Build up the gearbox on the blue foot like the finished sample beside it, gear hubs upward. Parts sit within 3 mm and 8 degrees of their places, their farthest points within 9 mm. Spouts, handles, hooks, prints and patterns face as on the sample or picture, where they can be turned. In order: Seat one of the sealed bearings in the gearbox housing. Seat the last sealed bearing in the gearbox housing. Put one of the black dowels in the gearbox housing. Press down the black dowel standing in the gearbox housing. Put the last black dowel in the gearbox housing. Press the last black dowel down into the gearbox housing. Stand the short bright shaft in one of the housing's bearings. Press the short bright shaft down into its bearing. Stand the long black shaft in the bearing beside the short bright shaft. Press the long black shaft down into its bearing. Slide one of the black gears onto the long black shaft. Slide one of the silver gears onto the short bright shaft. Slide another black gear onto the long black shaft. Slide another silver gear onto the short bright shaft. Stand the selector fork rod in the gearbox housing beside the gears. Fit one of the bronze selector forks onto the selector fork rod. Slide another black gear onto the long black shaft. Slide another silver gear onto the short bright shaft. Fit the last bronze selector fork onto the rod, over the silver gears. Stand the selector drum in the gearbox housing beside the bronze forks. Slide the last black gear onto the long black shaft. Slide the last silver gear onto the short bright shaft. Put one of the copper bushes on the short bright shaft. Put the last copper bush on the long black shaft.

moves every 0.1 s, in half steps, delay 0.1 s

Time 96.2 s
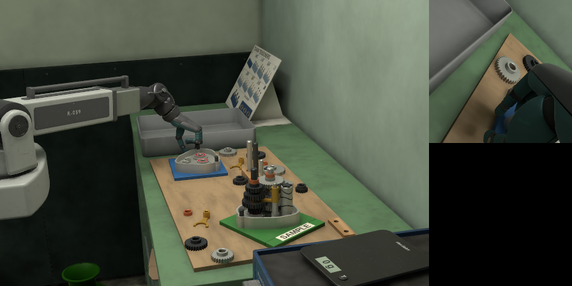C517 R474657741500600497598501521007t515529622i516566622m507536587r491532578l481532570e433604713

R500474498
R502468498
R502480498
R502494498
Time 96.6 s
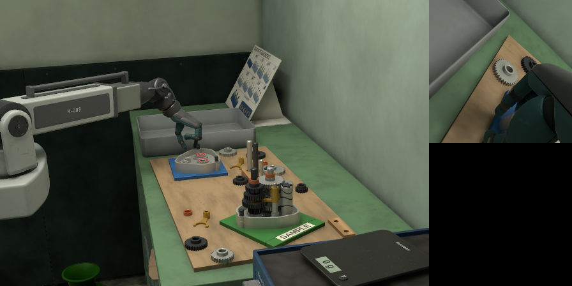C517 R474652741497600499598503521007t515529622i516566622m507536587r492531578l482532570e434600712

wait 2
Rt500499500i500503501m500501501
Rt500491502i500512501m499506511
Rt500477502i503525499m498525528
Rt500469501i505528498m499545534
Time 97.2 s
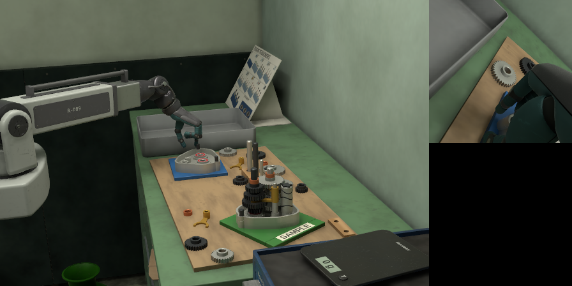C517 R474651741497600499598503521016t515525623i515572623m506539592r492531578l482532570e434599712

Rt500470498i505524496m501556525
Rt500480497i506516496m502542512
Rt500490498m501528501
Rm500514499
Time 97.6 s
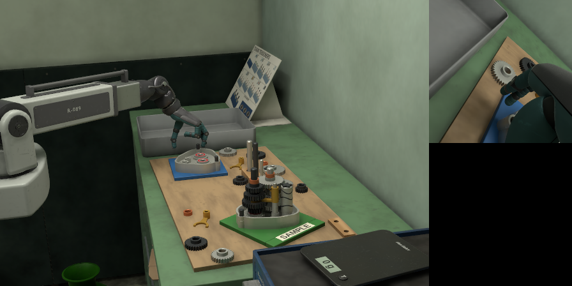C517 R474651741497600499598503521091t515492622i522601620m506595624r492531578l482532570e434599712

hold
R504486496t500505500i500496501m500496500
R509466491t500508500i500493502m500490500
R523454480t500511500i500490503m500488500
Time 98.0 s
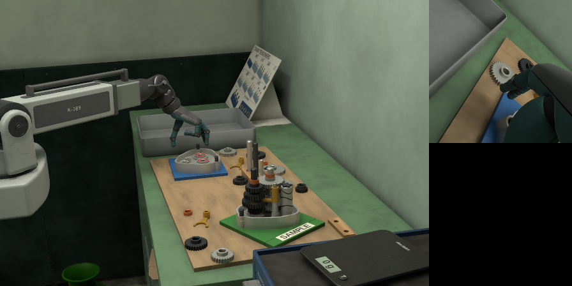C517 R474649740497600499598503521093t515493622i523601620m506602623r492531578l482532570e434598712

R539458463t500511500m500489500
R556464446t500511500i500494502m500489500
R569472433t500511500i500493501m500489500
R575474428t500509500i500491501m500489500
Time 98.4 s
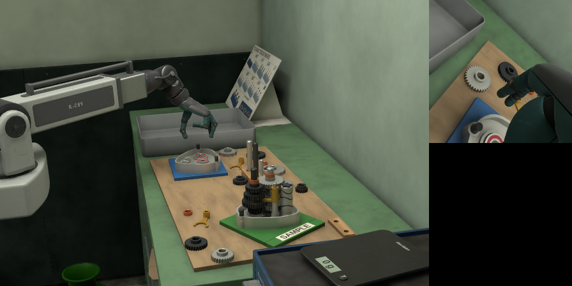C517 R483640732497600499598503521069t515506622i523592622m506588623r492531578l482532570e440591706

R575476426t500507500i500489501m500489500
R575474426t500506500i500489500m500489500
R575474426t500505500i500490500m500495500
R575476426t500506500i500493500m500495500
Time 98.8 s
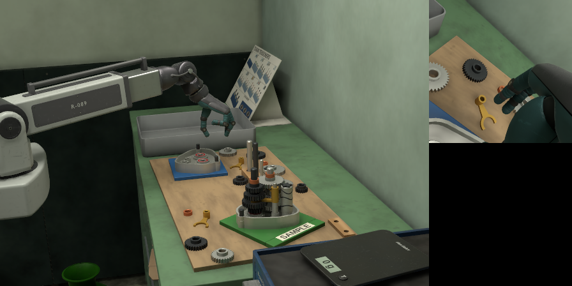C517 R500634716496600500598504521047t515515622i523579623m506574623r492531578l482532570e454586693

R575476426t500506500
R573476428t500507500i500495500
R569478433t500500499i500495499m500497499l501500500
R556488446t500499500i500497500m500499500
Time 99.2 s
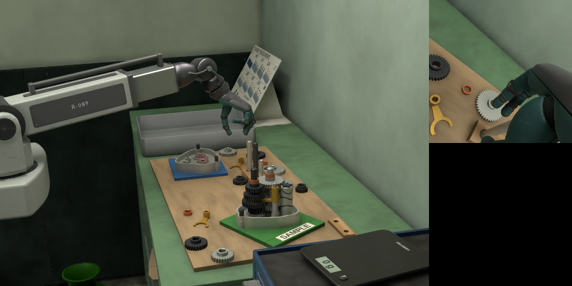C517 R515629700496600500598504521035t515522622i523573623m506571623r492531578l482532570e468581681

R537504463t500502500
R520512478t500504500i500499500m500499500
Rt501510498i500496499m500496499r500500497l501500498
R502502498t500502500i500500499m500501500r499500500l500500501
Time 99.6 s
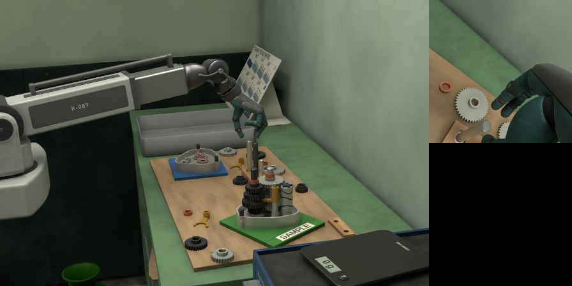C517 R522630693497600499598504521031t515524622i523570623m506570623r492531578l482532570e476581674

Ri500501500
hold
R502510500
R502526500l501501500
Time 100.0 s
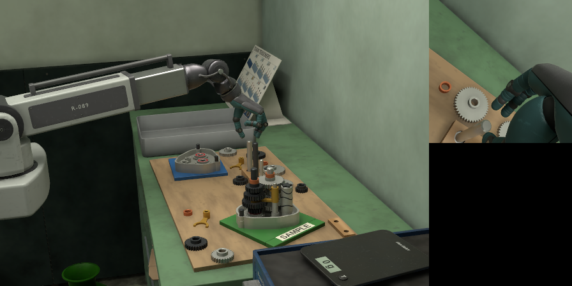C517 R522630693497600499598503521030t515525622i523570623m506571623r491531578l481532571e476581674

R502536500
R502538500
R502532498
hold
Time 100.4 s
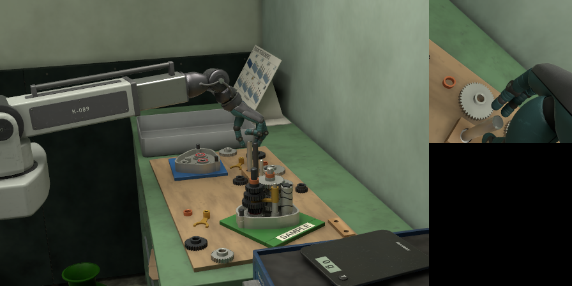C517 R523638694497600499598503521030t515525622i523570623m506571623r491531578l482532570e476587674

hold
hold
Rt500504500i500497500m500497500
Rt500505500i500496500m500495500
Rt500505500i500496500
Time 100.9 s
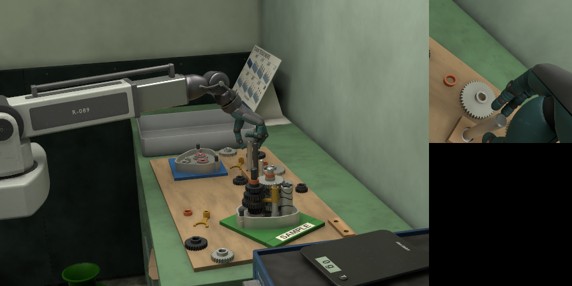C517 R523639694497600499598503521028t515526622i523569623m506569623r491531578l482532570e476589674

Rt500505500i500496500m500495500
Rt500504500i500496500m500495500
Rt500504500i500496500m500495500
Rt500504500i500495499m500495500
